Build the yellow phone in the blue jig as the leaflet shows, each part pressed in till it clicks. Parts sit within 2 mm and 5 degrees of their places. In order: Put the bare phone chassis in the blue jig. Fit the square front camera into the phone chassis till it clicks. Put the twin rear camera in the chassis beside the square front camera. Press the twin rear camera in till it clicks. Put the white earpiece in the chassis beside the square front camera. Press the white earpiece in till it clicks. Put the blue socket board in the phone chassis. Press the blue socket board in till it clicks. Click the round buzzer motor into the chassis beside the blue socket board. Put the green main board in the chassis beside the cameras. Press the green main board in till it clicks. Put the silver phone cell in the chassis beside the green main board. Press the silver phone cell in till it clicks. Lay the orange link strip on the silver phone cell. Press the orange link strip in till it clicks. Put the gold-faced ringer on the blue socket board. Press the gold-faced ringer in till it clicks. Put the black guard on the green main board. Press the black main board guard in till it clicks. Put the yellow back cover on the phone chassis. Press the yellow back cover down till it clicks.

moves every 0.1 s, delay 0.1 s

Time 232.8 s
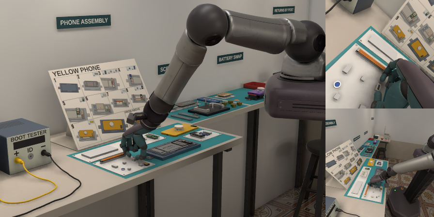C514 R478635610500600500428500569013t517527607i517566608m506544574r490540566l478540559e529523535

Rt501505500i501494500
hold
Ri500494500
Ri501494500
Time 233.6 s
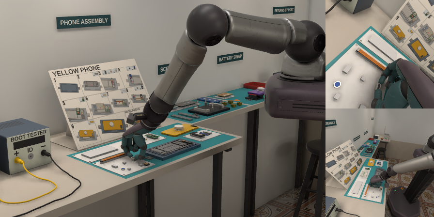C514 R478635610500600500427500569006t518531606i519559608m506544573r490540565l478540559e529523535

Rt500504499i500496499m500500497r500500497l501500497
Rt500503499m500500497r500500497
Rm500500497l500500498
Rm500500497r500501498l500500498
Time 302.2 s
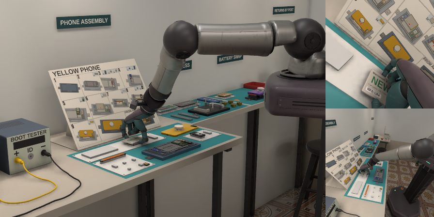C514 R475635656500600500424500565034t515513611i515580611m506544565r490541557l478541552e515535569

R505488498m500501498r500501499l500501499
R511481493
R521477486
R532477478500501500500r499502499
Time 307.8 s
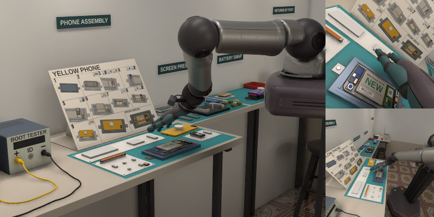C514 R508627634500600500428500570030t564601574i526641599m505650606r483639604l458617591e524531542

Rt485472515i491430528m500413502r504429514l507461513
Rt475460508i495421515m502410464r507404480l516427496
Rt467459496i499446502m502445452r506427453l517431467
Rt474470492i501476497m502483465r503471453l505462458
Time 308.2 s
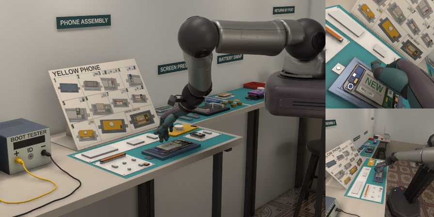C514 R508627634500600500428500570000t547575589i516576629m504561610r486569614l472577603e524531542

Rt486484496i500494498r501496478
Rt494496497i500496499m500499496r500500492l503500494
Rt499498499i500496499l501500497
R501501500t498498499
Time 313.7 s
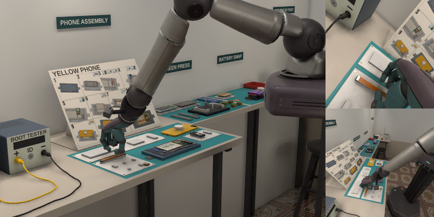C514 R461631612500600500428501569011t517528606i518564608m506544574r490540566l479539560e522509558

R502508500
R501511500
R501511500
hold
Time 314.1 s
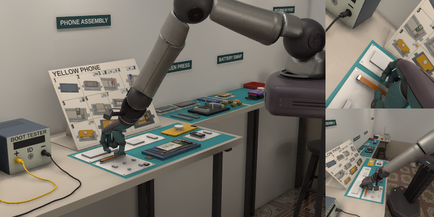C514 R461633612501600500428501569010t518529606i518565607m506544574r490540567l479539560e522512556

hold
hold
hold
Rt499505500i500495500
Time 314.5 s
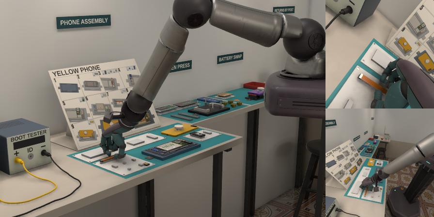C514 R461635612500600500428501569010t518529606i518565607m506544574r490540567l479539560e521514555

hold
Rt500504500
Ri500495500
hold
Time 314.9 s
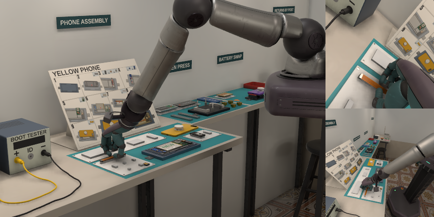C514 R461635612500600500428501569003t517534606i518561608m506544574r490540567l479539560e521514555

Rt500501500i501495500
Rt500502500i501495500
Rt500503500i501495500
Rt500500499i500499499r500500499
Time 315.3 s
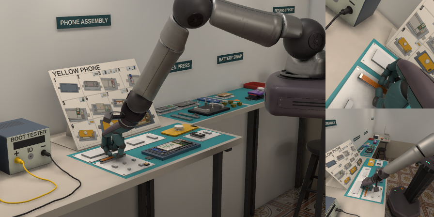C514 R461635612500600500428500569000t517535606i519556608m506544574r490540567l479539560e521514555

Rt500501498i500498498m500500497r500500497l500500498
hold
Rt501503499i501497499m500500497r500500497l500500497
Rm500500497r500500497
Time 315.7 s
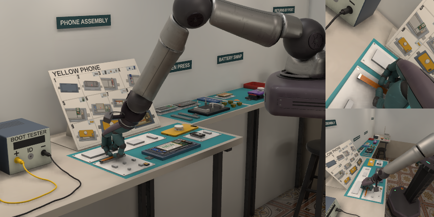C514 R461635612500600500428501569000t517535606i519555608m506544572r490540564l479539558e521514555

Ri500497499m500500497r500500497l500500498
Rm500500497l500501498
hold
Rm500500498r500501498l500501498
hold
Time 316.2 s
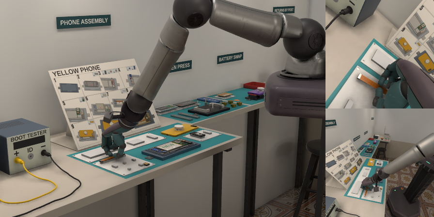C514 R461635612500600500428501569000t517535606i519555608m506544567r490540560l478540554e521514555

hold
R502498501
R505492502
R510485504e505492492
R522480509e509495480
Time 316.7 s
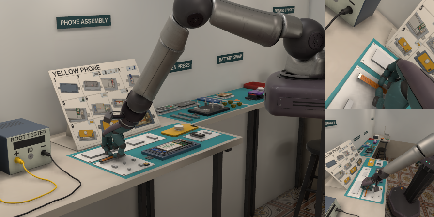C514 R461634612501600500428501569000t517535606i519555608m506544567r490541559l478541554e521514555

R535479515e511502470
R547481521e512512464
R555484526e511520465
R560489528e509526469
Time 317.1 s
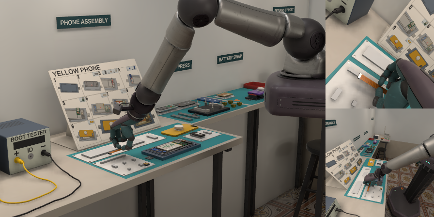C514 R470628615501600500428501569000t517535606i519555608m506544567r490541559l478541554e525514547

R563492529e505529479
R563496529e502532485
R563500529e498533493
R558504526e496534498
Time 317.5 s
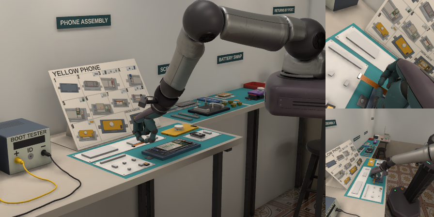C514 R489626624500600500428501569000t517535606i519555608m506544567r490541559l478541554e527522539

R551508523e494532504
R540512518e494532506
R528514513
R517512508
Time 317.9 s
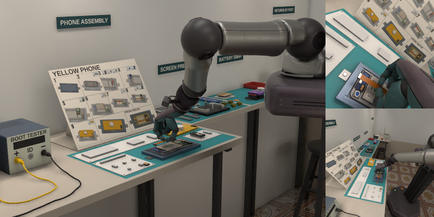C514 R505628632500600500428500569000t517535606i519555608m506544567r490541559l478541554e525533539

hold
hold
hold
hold
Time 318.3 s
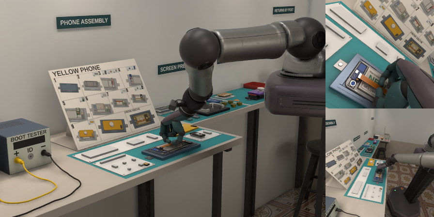C514 R509631633500600500428500569000t517535606i519555608m506544567r490541559l478541554e525538540

R502503501501501500500
R502506501
R502506501500501500500
hold
hold
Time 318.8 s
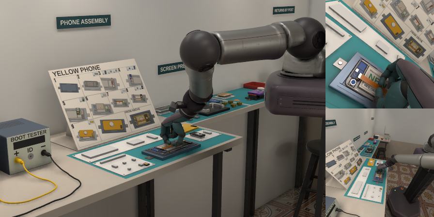C514 R509632634500600500428500570000t517535606i519555608m506544567r490541559l478541554e525539540

hold
hold
Rt500502499i500499499
Rt500499500i500499500
Rt500498500i500502500
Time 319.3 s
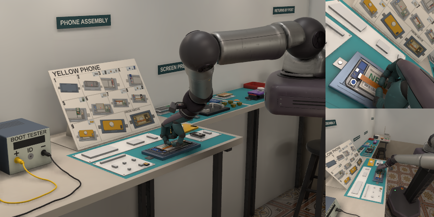C514 R509633634501600500428500570000t517535606i519555608m506544567r490541559l478541554e525539540

Rt500495500i499505500
Rt500494500i499509500m500500502r500500502l500500501
Rt500498500i499507500m500500505r500500503l500500503
Rm500500505r500500504
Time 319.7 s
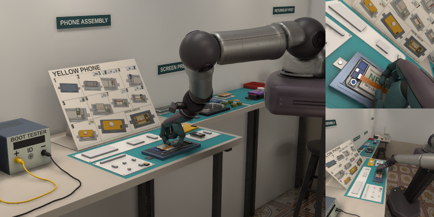C514 R509633634501600500428500570007t517530606i518560608m506544567r490541559l478541554e525539540

Ri500501500m500500502r500501503
Rm500500502r500500502l500500502
Rm500500502r500500502
hold
Rm500500502r500499502l501499502
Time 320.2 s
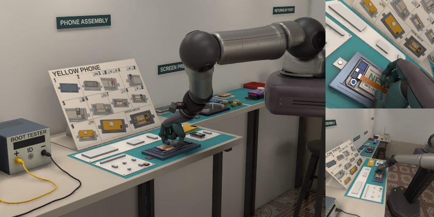C514 R509633634501600500428500570008t517530606i518564608m506544573r490541564l478540558e525539540

hold
Rl500499501
hold
R502497501t499489501i498512500
R502491501t497482508i497522510
R502486501t498478515i497526517l501500500
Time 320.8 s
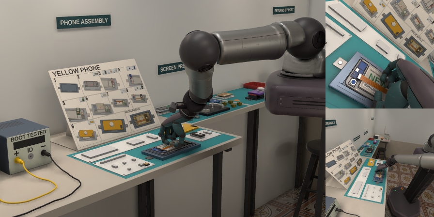C514 R509632634501600500428500570017t517524607i517570609m506544574r491540566l478539559e525539540

R501483500t499478515i499521515
R500487500500494500500t501486510i500520509
R499493501500482500500i501513501e496510509
R501494500500470500500t500498501i500502500
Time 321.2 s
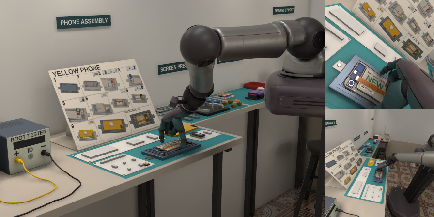C514 R509628634500600500427500568055t516500624i515596626m506544574r491540566l479539559e525536540

R502497500500462500500t499499500i500498500
R502499499500459500500
R501500500499458500500
R501500500499458500500
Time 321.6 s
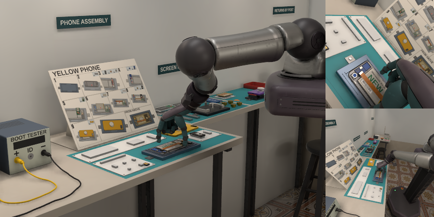C514 R509627633501600501406500535056t515499625i515595626m506544574r491540566l479539559e523544545

R501499500499458501500e492530534
R501499499499458501500
R501500499499458500500e491511537
R501500499499458500500e487489541
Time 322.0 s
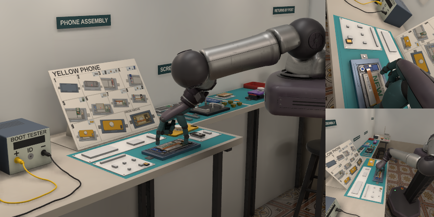C514 R509627633500600501401500490056t515499624i515595626m506544574r491540566l479539559e520553555

R501500499499459500500e486476542
R501499500499459501500e488474540
R501498500499458501500e492483534
R501498500500465501500
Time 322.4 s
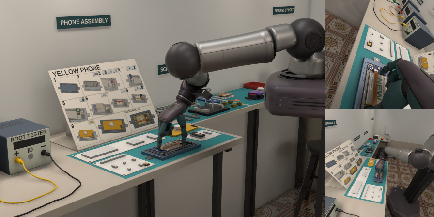C514 R509627633500600500415500448056t515499624i515595626m506544574r491540566l479539559e516549567

R501499500500477500500
hold
hold
hold
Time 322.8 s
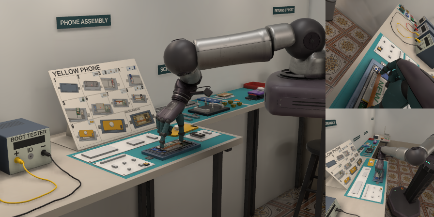C514 R509627632500600500431500428056t515499624i515595626m506544574r491540566l479539559e515547573

hold
R499500500500491500500e498491506
R498501499500482500500e498491511
R498501499500474500500e497484516
R500501500500473500500e498484517
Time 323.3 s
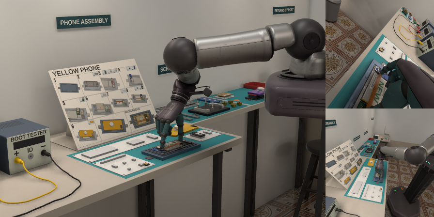C514 R509627632500600500436500423056t515499624i515595626m506544574r491540566l479539559e515546574

R500502500500479500500e498482515
R501503500
R501504500500497500500
R501502500499502500500
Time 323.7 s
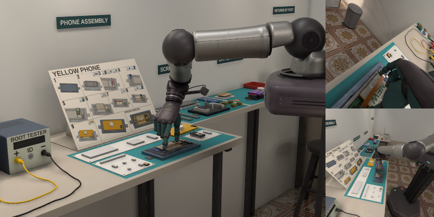C514 R508628632500600501456501410056t515499624i515595626m506544574r491540566l479539559e514541579

R501501500500505500500
R501501501500505500500i499500499
hold
hold
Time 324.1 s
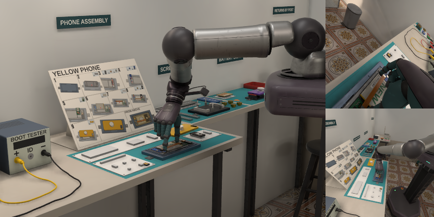C514 R508628632500600500454500411056t515499624i516595626m506544574r491540566l479539559e514540580

R501500500500502500500
R501500500
hold
hold
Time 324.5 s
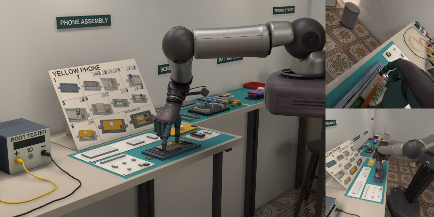C514 R508629632500600500452500412056t515499624i515595625m506544574r491540566l479539559e514540580

Ri500499501
hold
hold
Ri500499500
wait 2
R501498500501499500500
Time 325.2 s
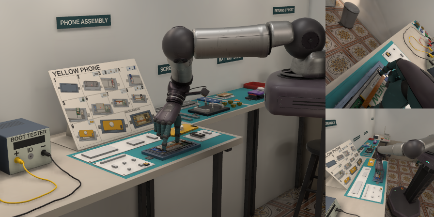C514 R508629632500600500452500412056t515499624i515595625m506544574r491540566l479539559e514540580

R501496500501500500500
R501495500501507500500
R501496500500515500500
R501498500500521500500
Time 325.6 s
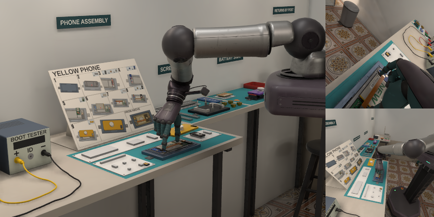C514 R508628632500600500449501414055t515499624i515594625m506544574r491540566l479539559e514539579

R501500500500522500500
R501503500500516500500i500501500
R501506500
R501509500
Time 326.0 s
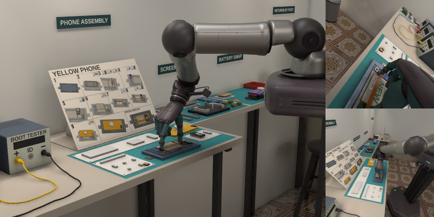C514 R508628632500600500433500426056t515499624i515595625m506544574r491540566l479539559e514535579

R501511501e500509501
R501514501e500511501
R501516501i500499500e500512502
Rt501501500e500510501
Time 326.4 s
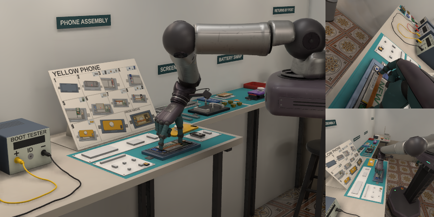C514 R508629632500600500431500427057t514498624i515596625m506544574r491540566l479539559e514536579

R502516501
Rt501502501
R501514501
R501507500t501503501i500498501
R501500500
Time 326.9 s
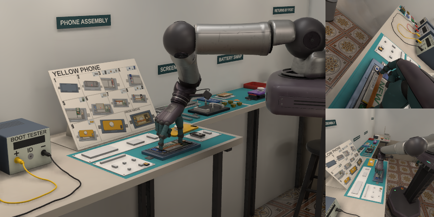C514 R508629632499600500431500427057t514498624i515596625m506544574r491540566l479539559e514536579

R501493501t502503501
R501488501
R502488500i500498501e499496497
R502491500t500500499i500499500
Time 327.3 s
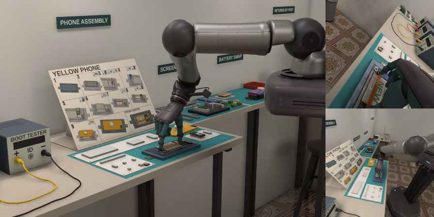C514 R508628632500600500431500427054t516500625i515594626m506544574r491540566l479539559e514535579

Rt499499499i500501499
Ri500501499
Rt499499500
hold
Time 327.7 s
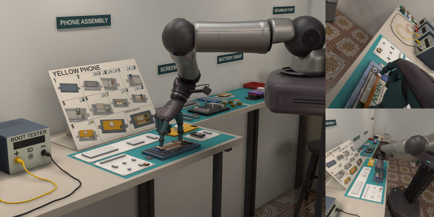C514 R508626632501600500431501427054t515500624i515594625m506544574r491540566l479539559e514534578

R501500500500502501500
R501503500500509500500
R501507500500517500500
R501507500500524500500
R502505500500525500500e501493494
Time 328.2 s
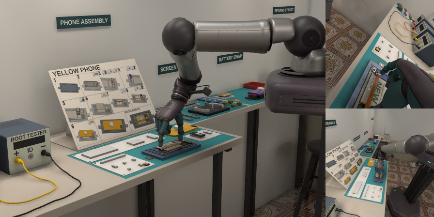C514 R508626632500600500426500432055t515499624i515594625m506544574r491540566l479539559e514533578

R502504500500519500500
R501504501
R501504501500503500500
R501503501500497501500
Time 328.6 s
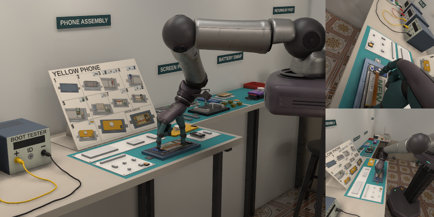C514 R508628632501600500413501450055t515499624i515594625m506544574r491540566l479539559e514532576

R501501500500494501500
R501500500500493500500
R501499500500495500500
hold
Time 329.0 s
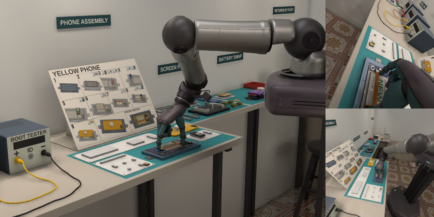C514 R508629632500600500415500447055t515499624i515594625m506544574r491540566l479539559e514532577

hold
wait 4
R501498501
R501496501
R501495501500494500500
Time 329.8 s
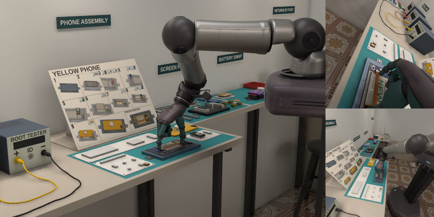C514 R508629632500600500417500445055t515499624i515594625m506544574r491540566l479539559e514533577

R501496500500487500500
R501498500500482500500
R501501500500481500500
R501503500500486500500
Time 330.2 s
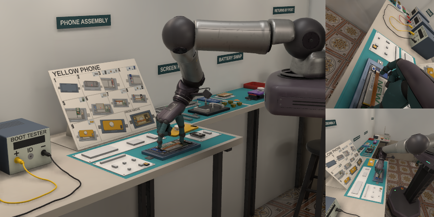C514 R508628632500600500423500437055t515499624i515594625m506544574r491540566l479539559e514533578

R501506500e499511503
R501509501
R501512501
R501515501
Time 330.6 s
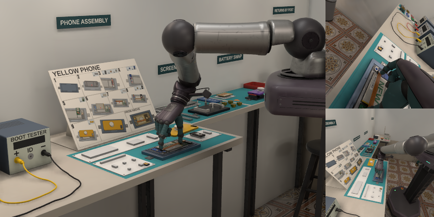C514 R508629632500600500431500428055t515499624i515595625m506544574r491540566l479539559e514535579

R502519500
R502519501i501500501
R502519501
hold
